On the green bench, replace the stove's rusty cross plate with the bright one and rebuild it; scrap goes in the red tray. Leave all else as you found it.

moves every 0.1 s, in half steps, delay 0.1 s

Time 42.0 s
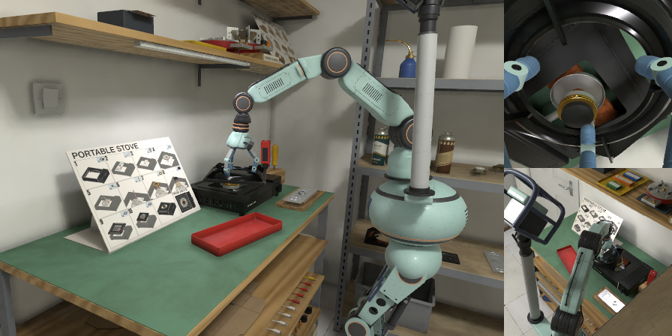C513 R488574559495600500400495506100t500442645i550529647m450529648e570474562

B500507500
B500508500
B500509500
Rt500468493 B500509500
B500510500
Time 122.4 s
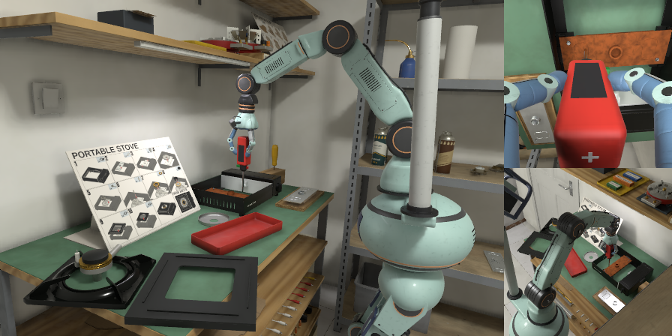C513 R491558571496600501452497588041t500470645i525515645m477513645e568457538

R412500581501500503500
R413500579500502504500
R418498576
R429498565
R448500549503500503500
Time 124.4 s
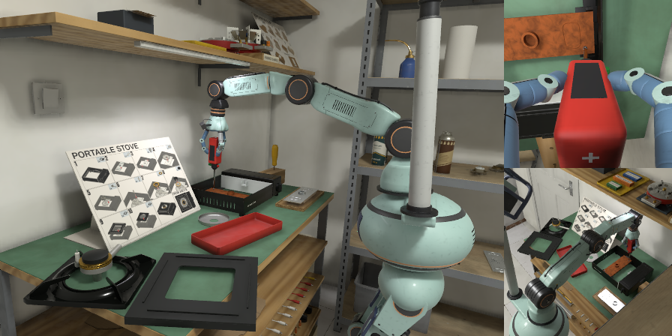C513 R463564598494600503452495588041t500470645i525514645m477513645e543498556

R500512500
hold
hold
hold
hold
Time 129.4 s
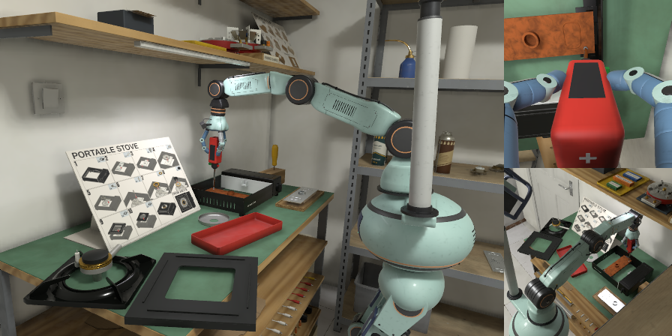C513 R463563598494600502452495588041t500469645i525513644m477512644e543498556

R500508500
hold
hold
hold
Rt501532484i469471474m522486488
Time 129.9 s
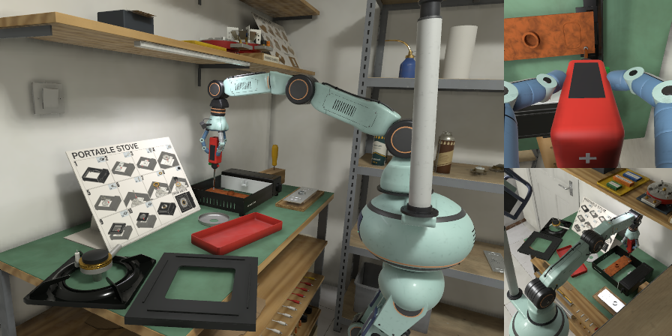C513 R463563598494600503452495588041t500469645i525513644m477512644e543498556

hold
hold
Rt501532484i470472475m522486489
hold
hold
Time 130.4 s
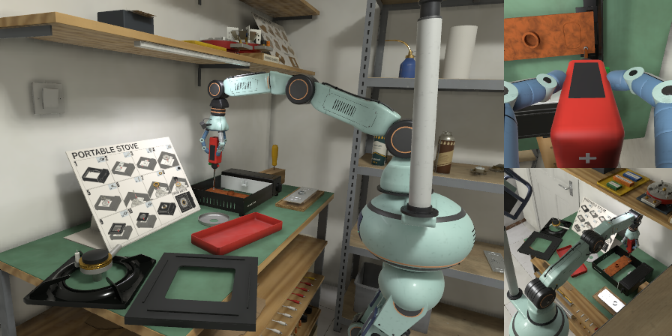C513 R463563597494600503452495588041t500469645i525513644m477512644e543498556

hold
hold
hold
hold
hold
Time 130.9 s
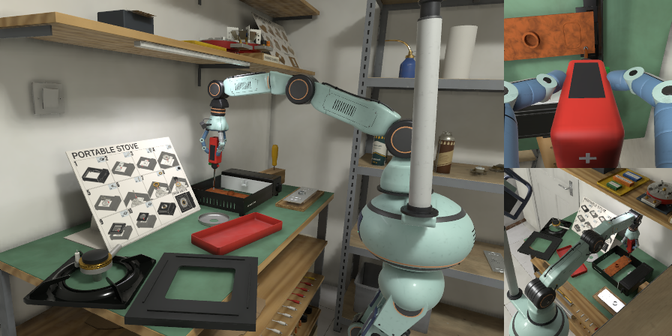C513 R463563598494600503452495588041t500469645i525513644m477512644e543498556

hold
hold
R499500502
R500492500
R500484500t501532484i469471474m521486489
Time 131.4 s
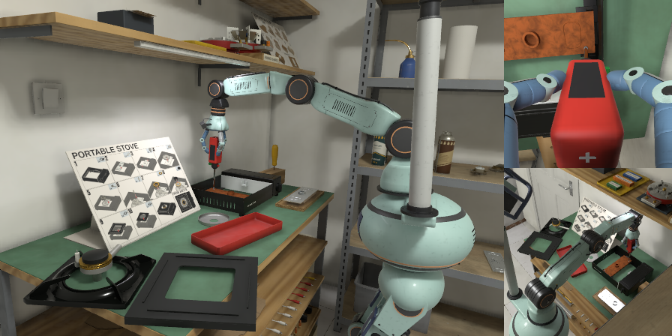C513 R463563598494600502452495588041t500469645i525513644m477512645e543498556

R503478499499500502500
R518472498
R539468498
R570468496
R599472492499500497500
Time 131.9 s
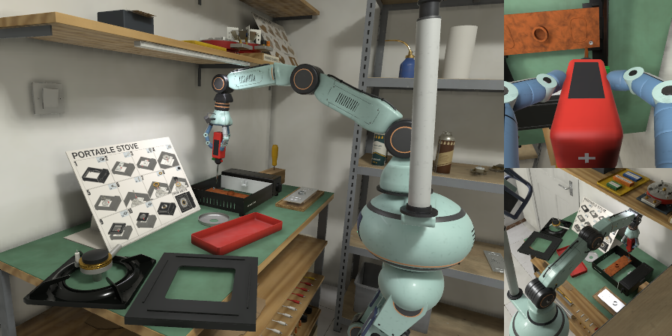C513 R468557597493600502452495588041t500469645i525513644m477512645e547489555

R614472491
R614474491
R614474491
R611476494500500496500
R601478514
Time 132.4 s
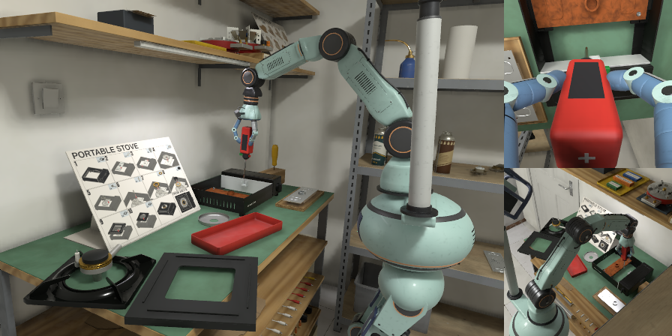C513 R498550595494600502453495588041t500469645i525513644m477512645e569461548

R585482540500500496500
R551490575
R523496605498500495500
R510500617
R510502617
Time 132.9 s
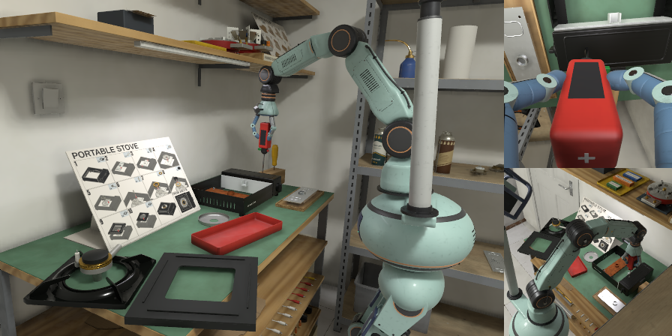C513 R514547613496600501452497588041t500469645i525513644m477512645e577457552

R511506613
R512512607501500498500
R507516590
R505516568503500499500
R504508536
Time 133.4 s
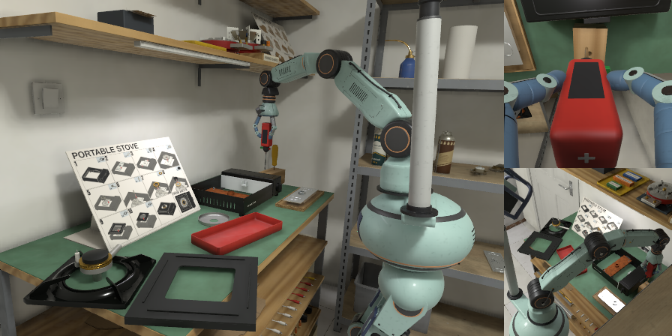C513 R517550641498600500452499588041t500469645i525513644m477512645e573474571

R501500509
hold
hold
hold
R502504501
R506510500
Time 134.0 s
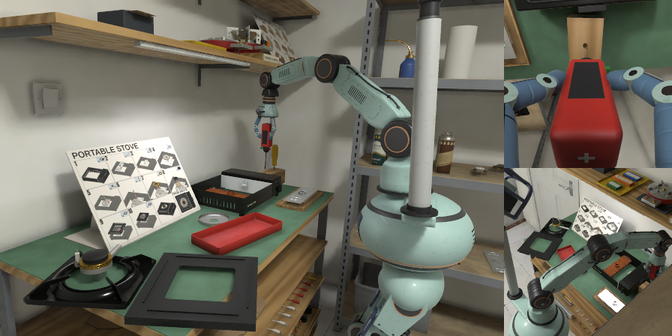C513 R517551643498600501452498588041t500469645i525513644m477512645e572478574

R504512500t501532484i470471475m520485489
R502512501
R500516500
R500516500
R500510500
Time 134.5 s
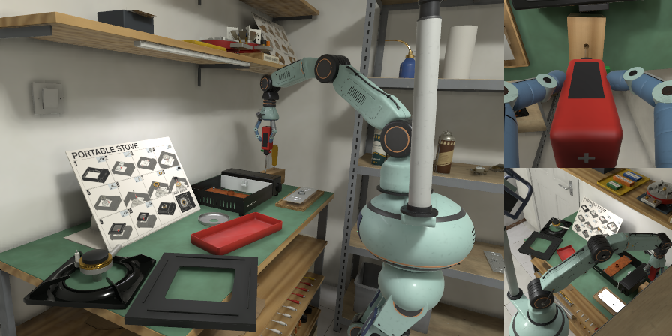C513 R518555644498600502452498588041t500469645i525513644m476512645e572478575

hold
hold
hold
R496518499501500498500
R494540500500500496500
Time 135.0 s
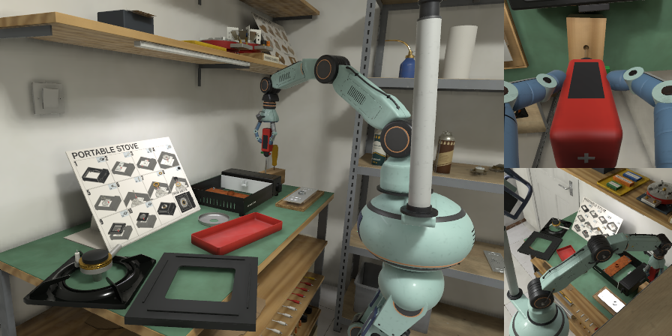C513 R518558644498600502452498588041t500469645i525513644m476512645e571479575

R494552500
R498550499501500498500
R501540498
R500524500
R500510500
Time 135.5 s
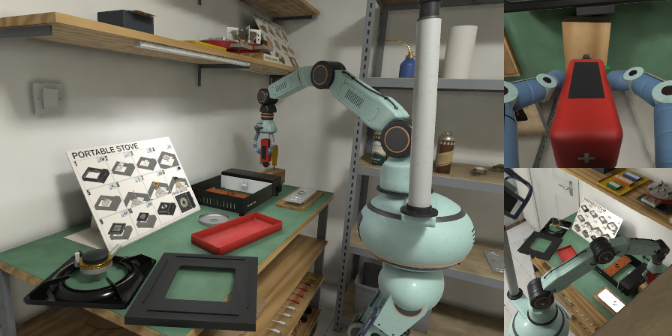C513 R517569644500600501452499588041t500469645i525513644m476512645e569483577

R500502500
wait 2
R500500500t501517494i481486491m510492496
Rt500499500i499500500m501500500
Rt500498500i502501500m498501500
Rt500496500i504501500m497502500
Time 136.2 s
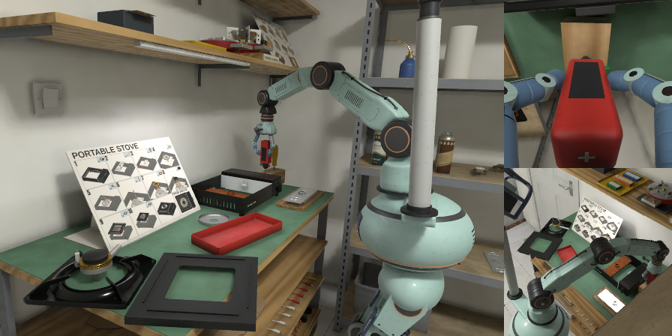C513 R517571644500600502452499588044t500467646i526515645m475512646e569484577

Rt500492500i508504500m490507500
Rt500490500i510505501m490507500
Rt500495501i507505502m492506501
hold
Rm498502501
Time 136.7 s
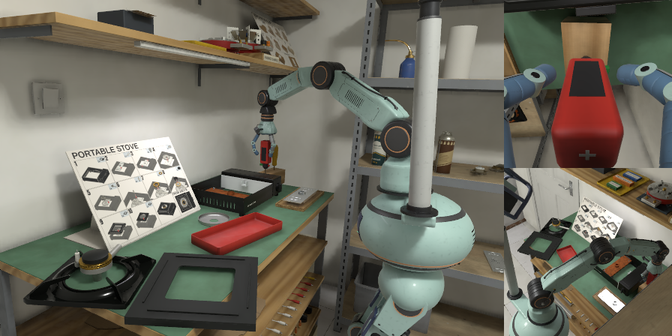C513 R517570644500600502452499588066t500458646i536520646m465519646e569484577

hold
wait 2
R500486500
R500462500
R501444498
R500434500
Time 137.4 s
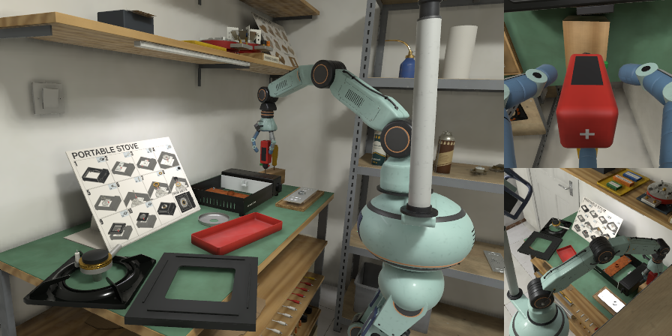C513 R517565644500600502452499588067t500458647i536521647m464521647e569482576

R500438500
R500446500
R500462500
R500484500
hold
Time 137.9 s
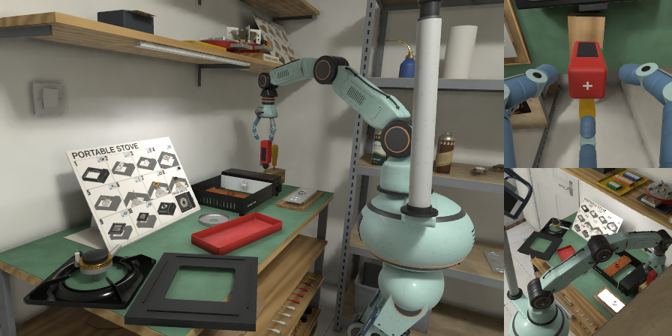C513 R517551643500600502452498588067t500458647i536521647m464521647e571479575

hold
Rt500498501i502501501m498501501
Rt500488503i510506503m490506503
Rt500475503i522513503m478513503
Rt500469500i529517499m471517499
Rt500474498i525515497m475515497
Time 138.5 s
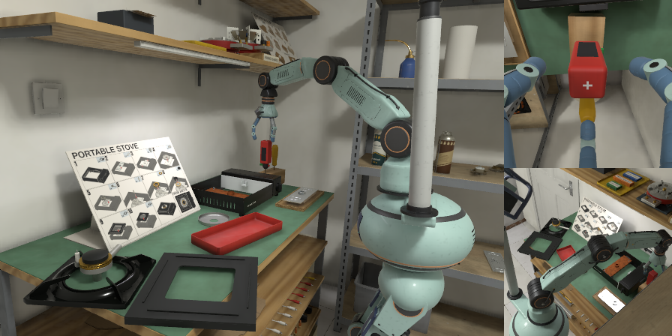C513 R517551643500600502452499588102t500441650i551529650m449529650e571479575

Rt500483497
Rt500490498
Ri502501499
Rt500499499
R500496483499502502500t500513500i490494500m510494500
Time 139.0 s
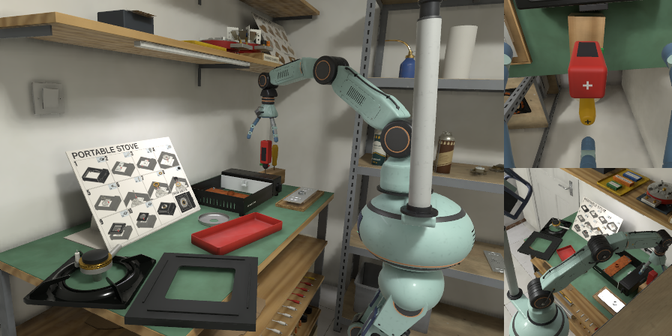C513 R517551643500600502452499588142t500417647i571541647m429541647e571479575

R498490452500502504500i490494500
R497486427502500507500t500511499i491495499m509495499
R496484413502498507500t500507499i492495499m508495499
R492492412500494504500t500506500i491494500m509494500
R488502412501486503500t500505500i490494500m510494500
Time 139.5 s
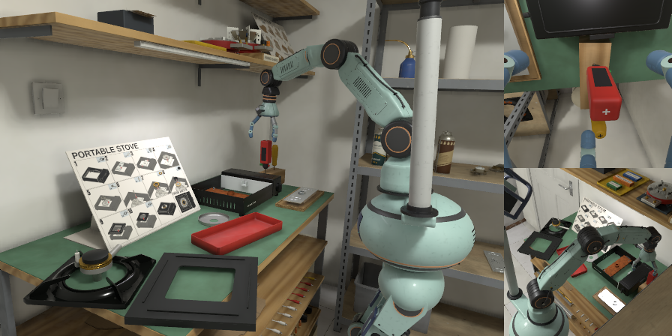C513 R516549627495600503452495588117t500433646i557533647m443533647e575466564

R479516420501476498500t500506500i490494500m510494500
R470532427501468496500t500507500i490494500m510494500
R460546440501464496500t500508500i490494500m510494500
R455556449499460497500t500508500i490494498m510494498
R451560454499458497500t500508500i490494494m510494494
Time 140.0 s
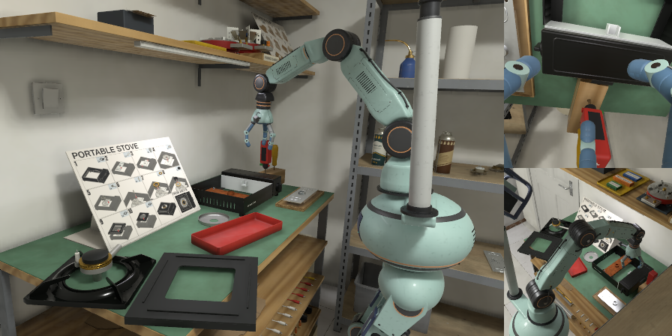C513 R507558606496600503428495569083t500444647i541523646m459523646e571462553

R450560456499458497500t500509500i490494490m510494490
R453558455499458497500t500509500i489494488m511494488
R453558455499458497500t500512494i491495491m508495491
R451558454499458497500t500512490i496498495m503498495
R451560454499458497500t500512488i498499499m502499499
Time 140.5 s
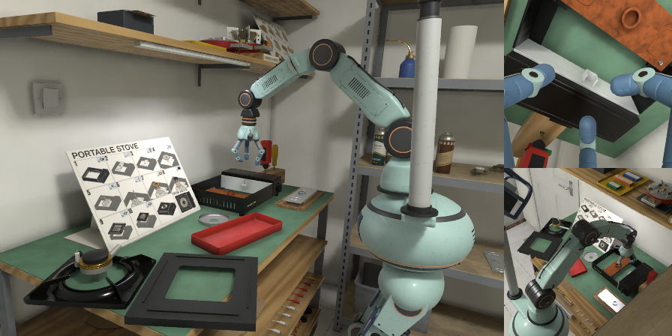C513 R495573595499600501408498539052t500459644i526515633m473515633e562469553

R451560454498458499500t500510492i499500500m501500500
R453560455498458499500t500508499i492496496m509496496
R458554459500462500500t500495504i499500500m501500500
R465544468500470500500t500498501
R476528478500480500500t500501496
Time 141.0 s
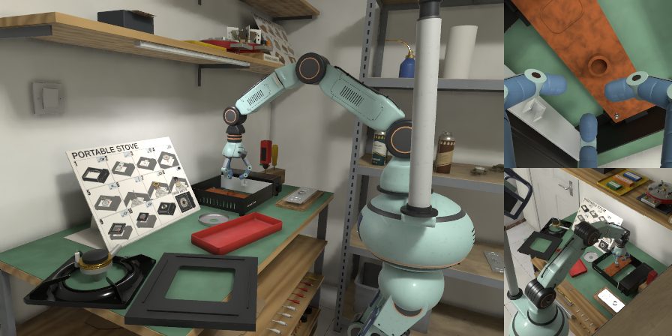C513 R482589583500600500400500502040t500468637i522513631m478513631e551480550

R489512490500490500500t500504496i497498499m503498499
Rt500509495i488493493m512493493
Rt500502498i499499499m502499499
Rt500499500i505503502m495502502
hold
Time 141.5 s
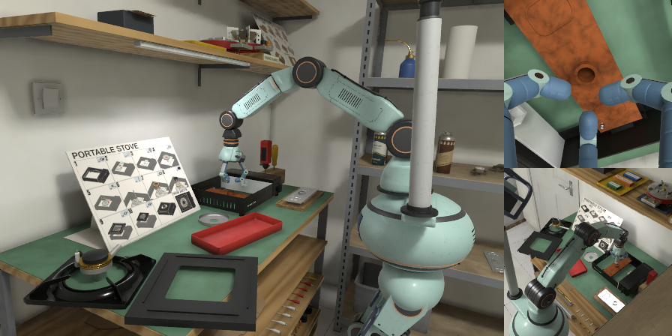C513 R480591581500600500400500495033t500473632i520512630m480512630e548484549

Rm495503502
R502516501i502501501
R502542501
R501558503
R499558502
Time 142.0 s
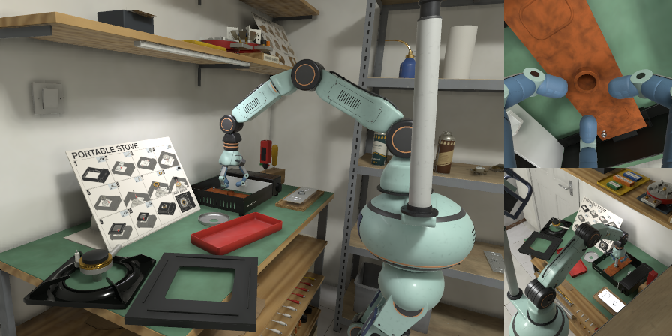C513 R481597581500600500400500495042t500471633i525515633m475515632e547486550

R500540500
R501516498
hold
hold
hold
Rt500506500i496497500m504497500
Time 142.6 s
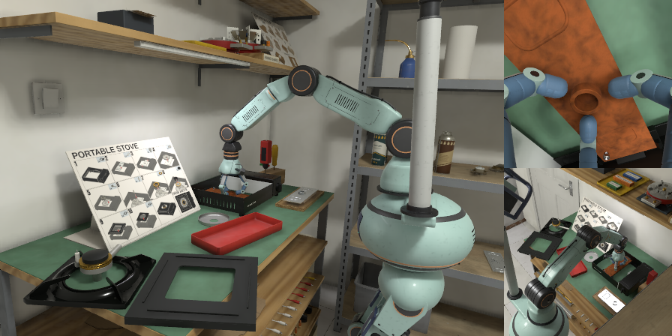C513 R481604581500600500400500495042t500471633i525515633m475515632e545490551

hold
Rt500506500i496497500
Ri495498500m504498500
Rt500498500i495498500m504498500
Ri495498500m504498500
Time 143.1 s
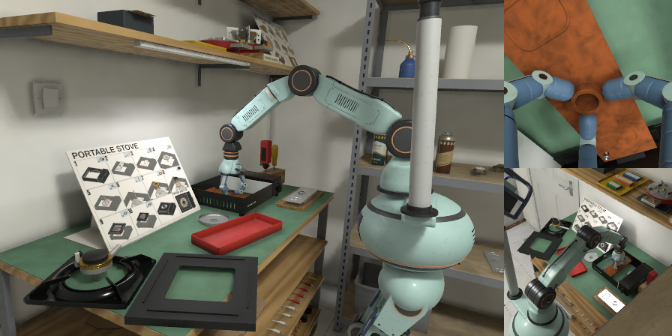C513 R481604581500600500400500495030t500477633i520511633m480511632e545490551

Ri495497500m504498500
Rt500502499i498499499m501499499
Rt500505498i495497496m505497497
Rt500508496i491495493m509495494
R499492502
R500480500t500507497i491494495m509495495
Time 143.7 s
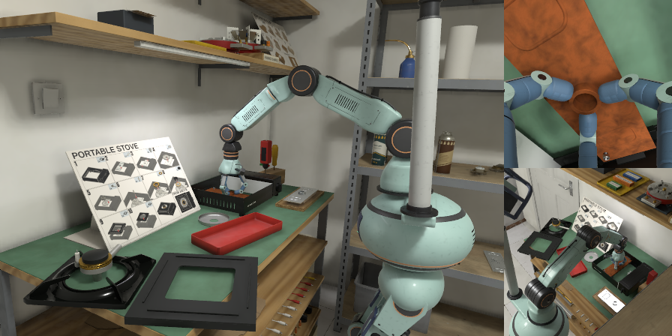C513 R481604581500600500400500495024t500477632i516510632m483510632e545490551

R500476500t500507497
hold
R500496500
Rt500508496i490494493m510494494
hold
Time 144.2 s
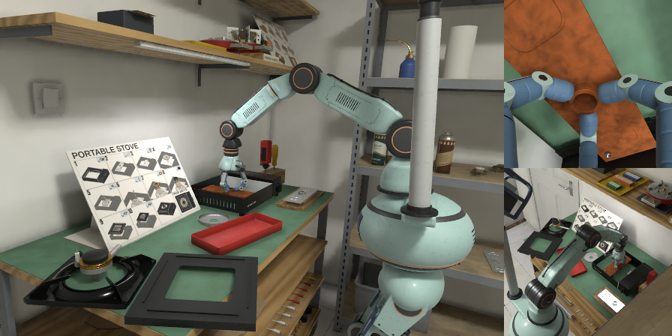C513 R481601581500600500400500495024t500477632i516509632m484510632e546488550

hold
hold
R500466500
R502434505
R518428526
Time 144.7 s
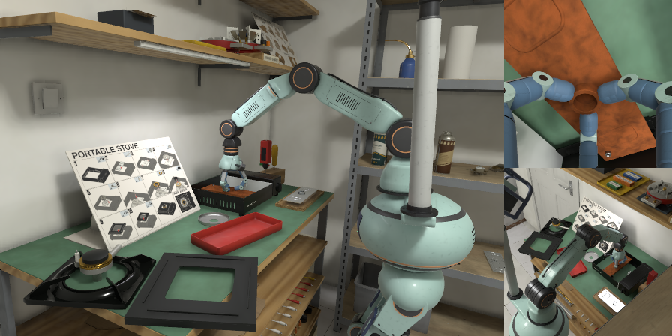C513 R480598581500600500400500495024t500477632i516509632m484510632e546487550

R534442553500502500500
R548460578
R558478592501502498500
R562490598
R558496596
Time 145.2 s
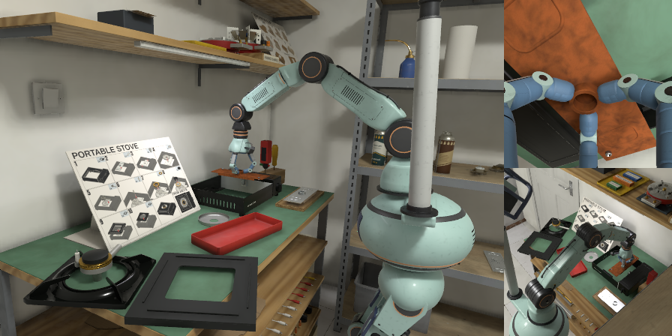C513 R490584597500600501400500496024t500477632i516509632m484510632e555479556

R553502586500502500500
R544508570i489495493m510493493
R524516539
R508520514
R500514500
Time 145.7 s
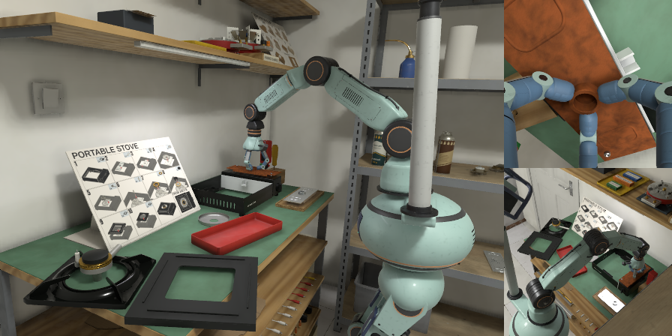C513 R503586617500600500400500497024t500477632i516510632m484510632e560481566

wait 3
Rt500504498i495497497m505497497
Rt500501500i499500500m501500500
Rt500498500i502501500m498501500
Rt500496500i504502500m496502500
Rt500492501i509505500m492504500
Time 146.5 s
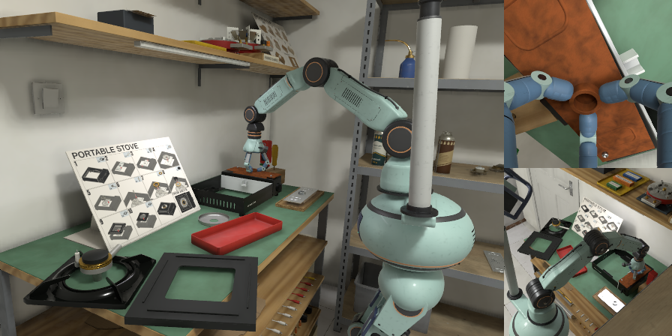C513 R503588617500600501400500497028t500475632i517511633m482511632e560482566

Rt500493500i509504500m492504500
Rt500498500i506503500m495503500
Ri502501500
hold
hold
R500482500
